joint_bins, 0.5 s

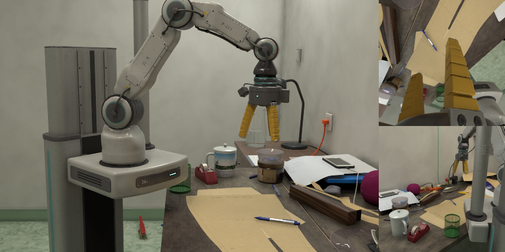R joints -28 27 94 60 22, 436 203 263, 0 0 -100, 10 -99 0, 87. Torso joints 509. Camera 1064 -759 478, -68 72 -16, 72 69 0

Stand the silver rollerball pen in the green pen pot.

116 163 156 65 105 113 128
